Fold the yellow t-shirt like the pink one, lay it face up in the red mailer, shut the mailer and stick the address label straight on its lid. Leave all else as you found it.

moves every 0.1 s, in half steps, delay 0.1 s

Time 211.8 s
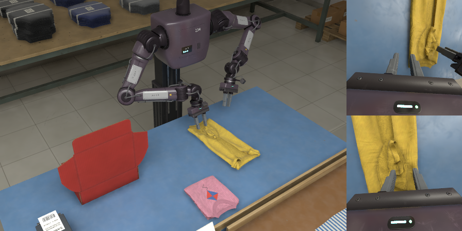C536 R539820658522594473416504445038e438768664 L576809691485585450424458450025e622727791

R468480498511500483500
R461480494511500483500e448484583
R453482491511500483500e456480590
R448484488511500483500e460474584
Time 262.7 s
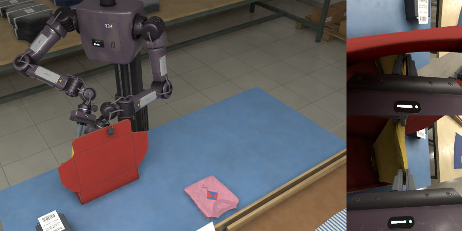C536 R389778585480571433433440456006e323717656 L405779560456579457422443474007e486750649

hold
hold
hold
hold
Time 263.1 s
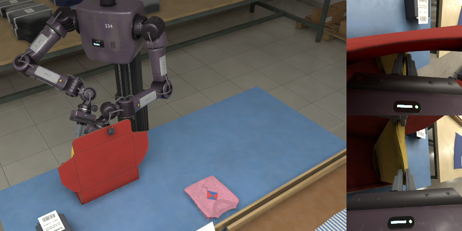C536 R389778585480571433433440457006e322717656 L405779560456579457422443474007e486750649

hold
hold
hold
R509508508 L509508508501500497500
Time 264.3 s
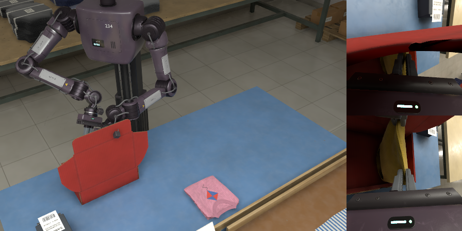C536 R396787590484574435430445455006e326718653 L413788565461583460419449472007e491749652

R519520515503500495500 L521520514503500495500
R519520515503500495500 L519520515503500495500
R519522515505500494500 L519520513503500495500
R519522513505500494500 L519522513503500495500
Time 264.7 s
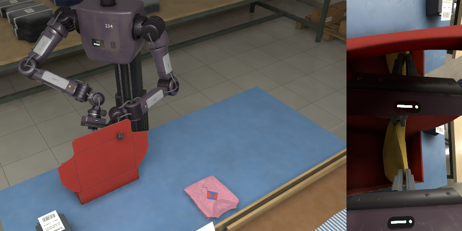C536 R401792593486576437428449453006e329720652 L417793568464585462417452471007e494749654

R517522514503500495500 L519522513503500495500
R517522516502500493500e512498490 L517522516505500494500
R517524514504500492500e510500493 L517524514505500494500
R517526514506500492500e510506497 L516526512504500492500
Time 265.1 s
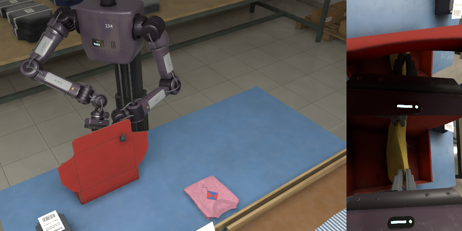C536 R405797595490579439426453452006e331720651 L421798570468588465415457470007e496749656

R517526514506500492500 L517526514504500492500
R517526514504500492500 L517526514504500492500
R517526514504500492500 L517528514506500492500
R514528512506500492500 L516528512506500492500
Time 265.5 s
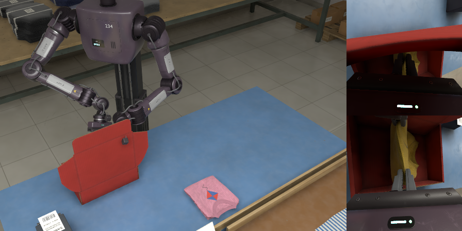C536 R409804598494581442423459450006e333722650 L425804573473591468413462468007e498749656

R514526512506500492500 L514524510504500492500
R509516508 L509516508
hold
hold
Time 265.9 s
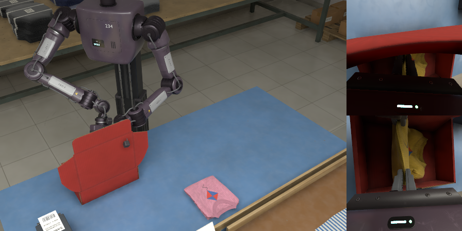C536 R411808599498583445422464449006e335723650 L428809574476593470411467467007e499748656

hold
hold
L499498503
R499498503
L497498503
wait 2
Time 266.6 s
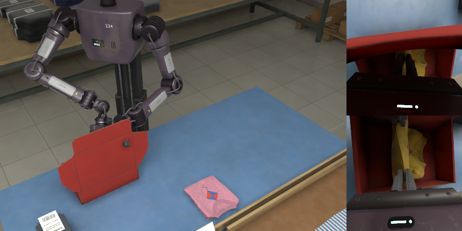C536 R411808599498583445422464449006e335723650 L427809574476593470411467468007e499748656

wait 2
R506508506501500496500 L508506506503500495500
R512516511504500492500 L514514510504500492500
R514518512506500492500 L514518512504500492500
R514518512506500492500 L514520512506500492500
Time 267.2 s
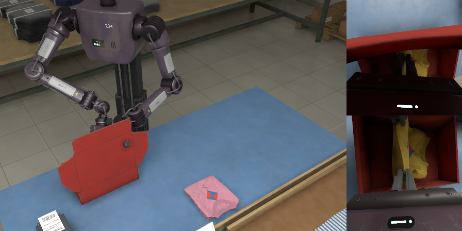C536 R412810600500584446421467449006e335724650 L429810575479594472411470467007e499748656

R514518510504500492500 L514520512506500492500
R511518509504500492500 L511518509504500492500
R509518510506500492500 L511518509504500492500
R507518508506500492500 L509518508504500492500
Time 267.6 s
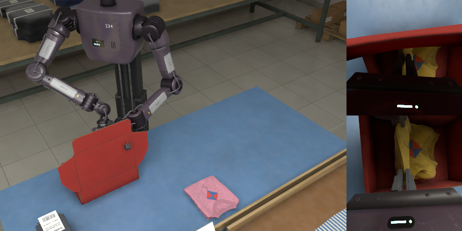C536 R415814602505586449419473448006e336726651 L432815577485596476409477466007e498748655

R506520506504500492500 L506518506504500492500
R506520506504500492500e503500497 L506518506506498492500
R506518506505500490500 L506518506506500492500e490500482
R504518505506500492500 L504518505504500492500
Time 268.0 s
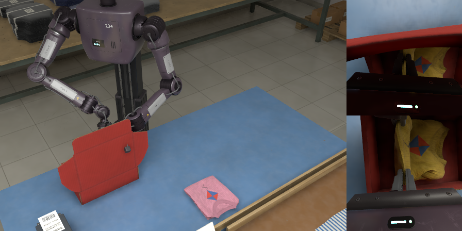C536 R417819603510587452418480447006e337727652 L433820578490597479408483465007e497749654

R504520505504500492500 L505518503504500492500
R506520506504500492500 L504520505506500492500
R504520507504500492500 L504520505504500492500
R501516504504500492500 L504518505504500492500
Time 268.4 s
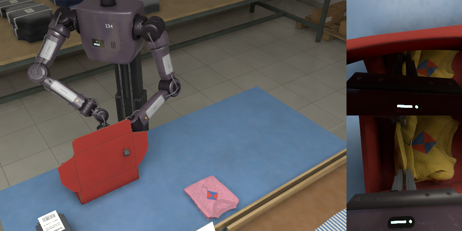C536 R418824604515588456417487446006e338728653 L435824579496598483407490464007e495748651

R499510503 L503510503
hold
hold
hold
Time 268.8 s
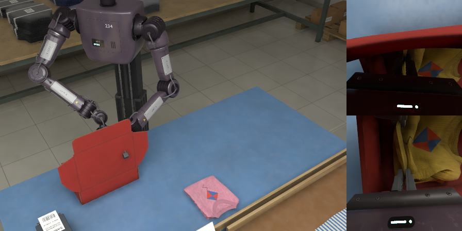C536 R419826604518589457416491446006e338728653 L435827579499599485407494464007e494748649

hold
hold
L501500502
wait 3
R506500505501500497500 L503500503501500497500
R509500508503500495500 L508500506
R509500510503500495500 L511498507501500497500
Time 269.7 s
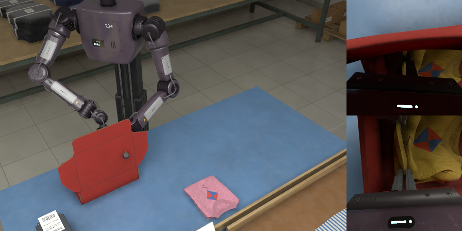C536 R419826605519589458416492446006e338728653 L436827579500599486407495464007e494748649

R509500508503500497505 L509498510503500495500
R509500508 L506498506
R506498506501500497507 L504498505502500499506
R504498505 L504498505
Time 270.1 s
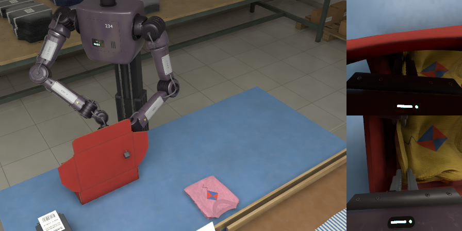C536 R421826606521589459416495446013e338729654 L438827581502599487407498464007e494749650

R501498504500500500506 L504498505499500498512
R503498503
R503498503501500497507 L503498503499500498506
L503498503502500499500
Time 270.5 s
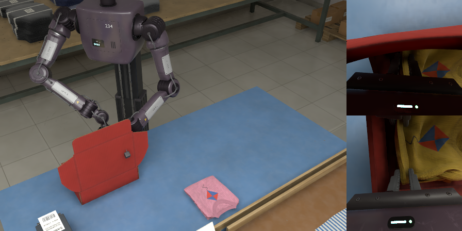C536 R422826606521589460416496446025e339729654 L438827581503599487407498464025e495749650

R501498502 L501498504
R501492504 L499494504
R501486504499500503500 L499488504498500501500
R501480502 L499480504
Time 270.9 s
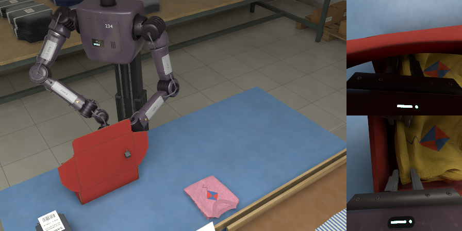C536 R422825607522589460416496446026e338729654 L439826581503599488407499464025e494749651

R501474502498500501500 L501472504499500503500
R499468503498500501500e490488495 L499466503499500503500
R499464504499500503500e489486493 L499464503
R499462504 L501462502498500501500
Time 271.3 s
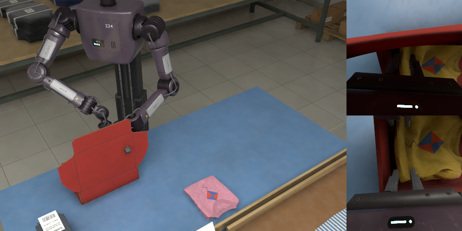C536 R422819607521589459416495446026e336728654 L439820582502599487407497464025e494749654

R499462503499500503500 L501462504497500503500
R500462506495500506500 L501462504495500506500
R500460513492500509500 L504460505494500508500
R500460519493500511500 L509458508495500510500
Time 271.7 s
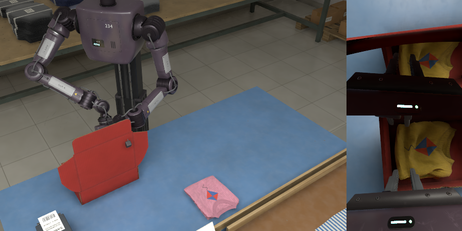C536 R422811608518589457416490446026e334726654 L439811582499599484407493464025e493750659

R501458523493500511500 L511458509493500511500
R505456530493500511500 L513456508493500511500
R506452534493500511500e506510506 L518452509493500511500
R505450536493500511500e510518513 L521450512493500511500
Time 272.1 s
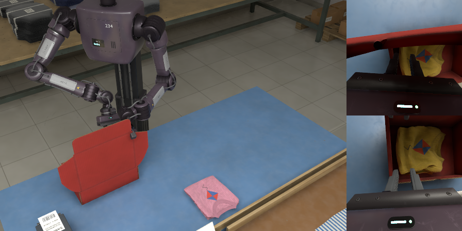C536 R423801613511587452418481447026e334727655 L442802584490597479408483465025e491750668

R503454537495500510500e512526524 L521452512494500508500e451500536
R501470525498500507500 L513470508497500505500
R500490508499500503500
hold
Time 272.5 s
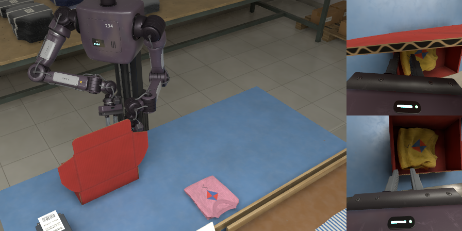C536 R423793619506586450419474447026e336731659 L445794586485596476409477466025e482750677

hold
hold
hold
R502500506
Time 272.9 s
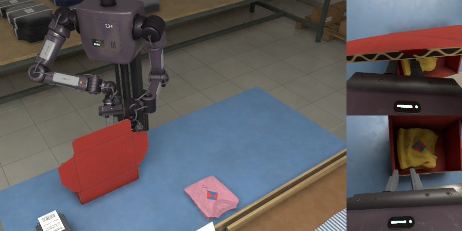C536 R423793618505586449419474447026e336731658 L445794585485596476409477466025e482750676

R502500506 L499498504
L501498504
hold
hold
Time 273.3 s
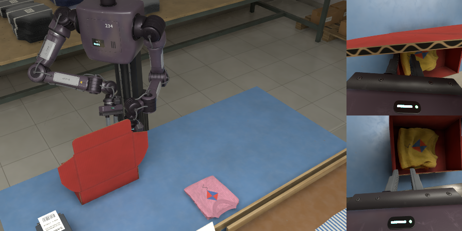C536 R424793619505586449419474447026e336731658 L446794586485596476409477466025e482750677

hold
B500498502
B501493509
B502487520
B503480531
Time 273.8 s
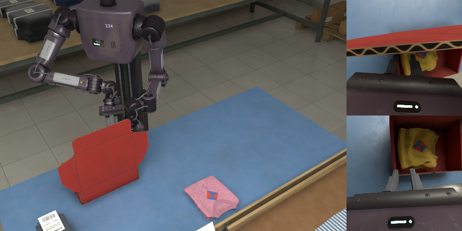C536 R424793619506586449420474446026e335731658 L446794586485596476409477465025e480750678

B505472540
B506466548
B507461556
B508458563
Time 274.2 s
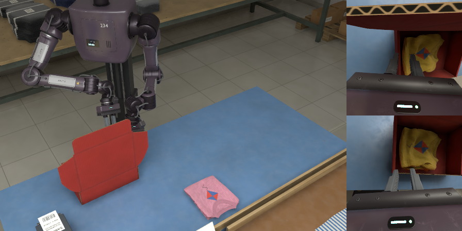C536 R421793620512586451427474437026e329731648 L447794590488596474414477454025e471750685

B509454569
B510451573
B510449576
B510448577
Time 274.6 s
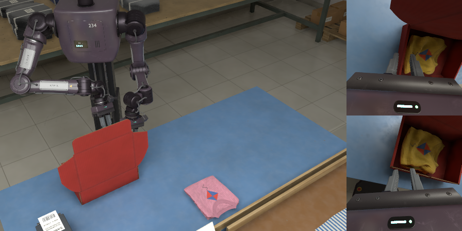C536 R417793622522586454441474423026e321731629 L449794598494596472426477437025e452750695

B511448577
B511449576
B510451574
B509453570
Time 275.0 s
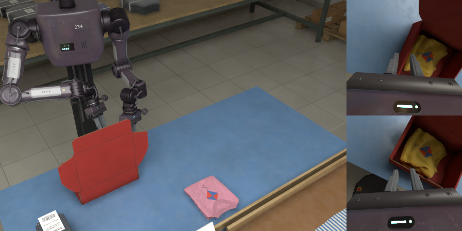C536 R411793622532586461461474412026e316731607 L448794606501596472443477421025e428750702

B508457563
B507461557
B506467549
B505473541
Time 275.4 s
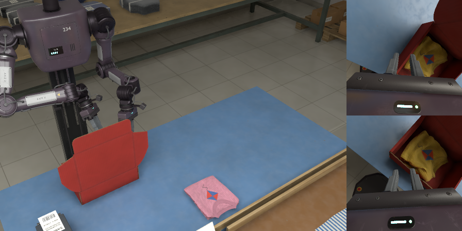C536 R406793621540586468480474406026e317731587 L446794613506596472460477411025e407750703

B503479531
B502485522
B501492511
hold
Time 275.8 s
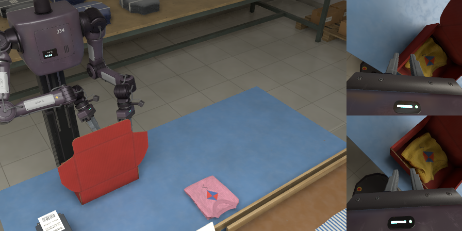C536 R404793620543586472489474404026e319731578 L444794616509596473469477408025e396750702

hold
hold
hold
hold
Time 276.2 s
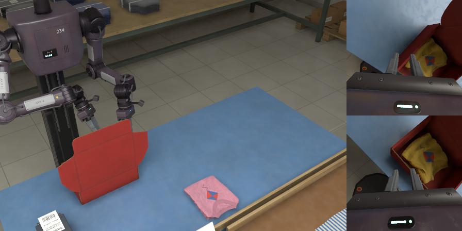C536 R405793621543586472490474404026e319731577 L444794617509596473469477408025e396750702

hold
R482498476507512497500 L503494502498510492500
R469496453513526494500 L509490504497520483500
R463496447516530494500 L512490503498522482500
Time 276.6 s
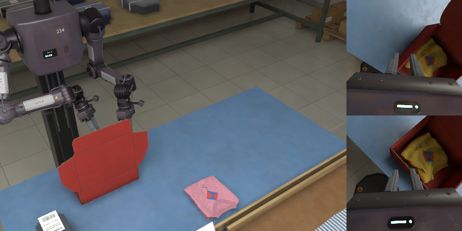C536 R403793618542586473486476404026e316730576 L445793616511596472466477409025e398750704

R466496446516530494500 L511490502497522483503
R464498445516528494500 L511490502495522482500
R464498445516528494503e441484494 L511488502496522481500
R466498446515530496500e445486499 L511490502498522482500
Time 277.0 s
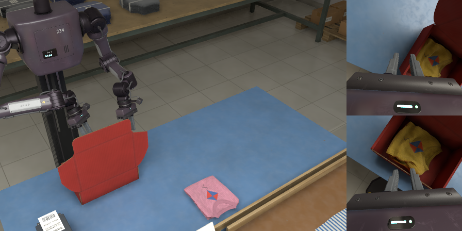C536 R396793606540588474464490407026e301728574 L448791617519593468448481417025e414746716

R466496446513530494500e445486504 L511490502497524483500
R463496447514530493500e446484505 L509490504495524482500
R463498447516530494500e452484504 L509488504495522482500
R465498448516528494500 L509488504496522481500
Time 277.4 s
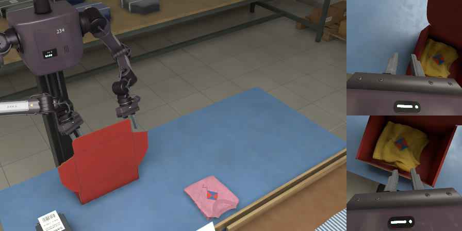C536 R388792594538589476443502418029e288724575 L450789617525589461432488428028e431737726

R466498446516528494500 L511488502496522481500
R466496446515530496500 L511488502497522483500
R468496450515528496500 L509490501497520483500
R479498470509516497500 L503494502498514489500
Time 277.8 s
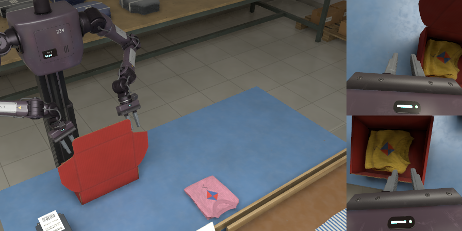C536 R381792581537590478426514434029e279720576 L453787617530584455420497441028e444727731

hold
L499498502
hold
hold
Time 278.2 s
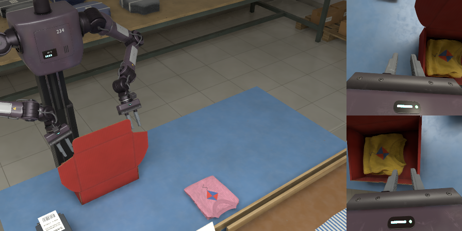C536 R378791577537591480422518440029e276718576 L454786618531582452416500446028e447723732

hold
R500498500 L500500500
hold
R500498500
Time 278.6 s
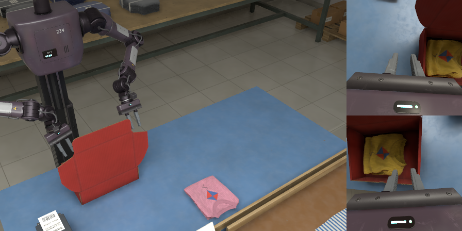C536 R379791577537591480422518440029e277718576 L454786617531582452416500446028e447723731

hold
hold
hold
R517504521494488501500 L492506497503490507503
R536508540489476502500 L488512492506480513500
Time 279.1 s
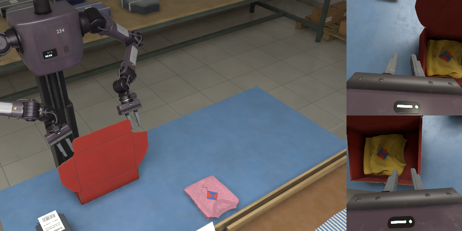C536 R379791578537591479423517439029e277718576 L454787617531582453417500445028e447723731

R543508548488470504500 L487516491508476517500
R541508547488470504503e545520494 L486516493508476517500
R543506548489470502500e548516493 L486516493507476514500
R541506547489470502500 L487516491507476514500
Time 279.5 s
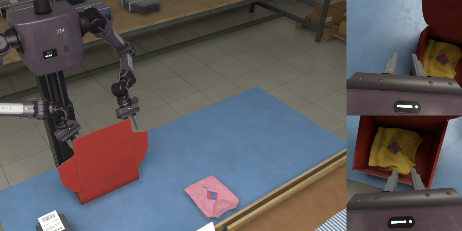C536 R389794588539590480438509422029e285723575 L451790615528588463428493430031e436736725

R541508547488470504500 L487514491508476517500
R540508548488472504500 L484514492508476517500
R541506547489472502500 L484514492507476514500
R541508547489470502500 L486514493507476514503
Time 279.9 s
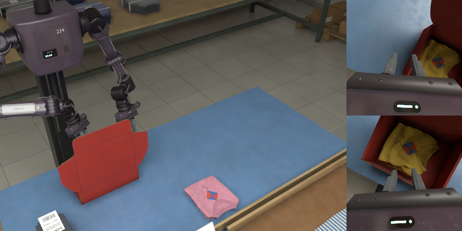C536 R398795598541589481457500410032e296728575 L448794613523593473444490418031e420746714

R543508548488470504500e560506497 L486514493508476517500
R543508548488470504500 L484514492508476517500
R541506547489470502500 L485514490507478514500
R536506543489474502500 L486514493506480513500
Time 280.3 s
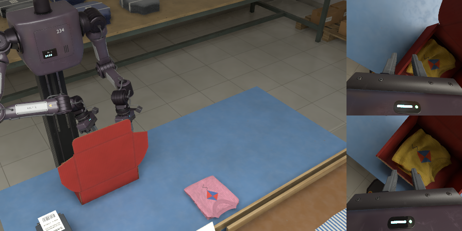C536 R408797608543589482480490403032e309729575 L445797611515597482461489409034e408750703

R522504529492484502500 L489506495503486509500
hold
hold
hold
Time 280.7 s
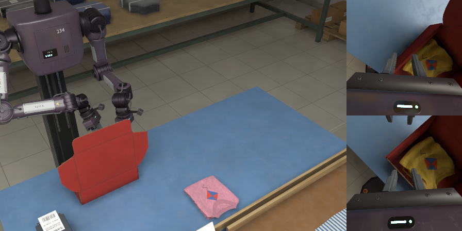C536 R412798613544588482490485402032e317730576 L444799610510598485470489405034e404751698

hold
L499500502
B500502498
B499507490
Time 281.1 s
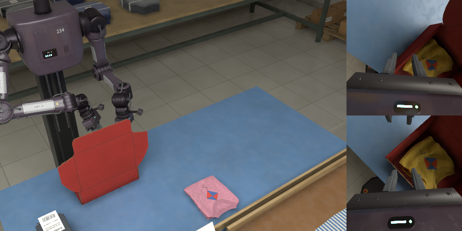C536 R412798613544588482490486402032e317730576 L444799610511598485469489405034e404751698

B498514480
B497521469
R503498507500500500500 B497527460
B497533451
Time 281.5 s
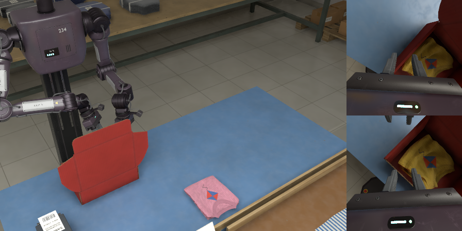C536 R412798613543588479482486403032e315730582 L443799607510598484462489408034e410751699

B496539444
B496544437
B496547431
B496550427
